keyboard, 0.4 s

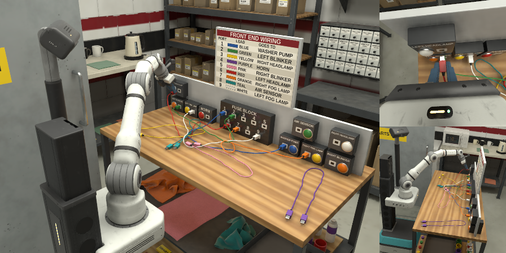R -93 606 1832, 39 83 40, 71 1 -70, 17. Base. Camera 748, 0 41 91, 100 0 0

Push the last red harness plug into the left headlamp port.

> d6 r2 w6 x17
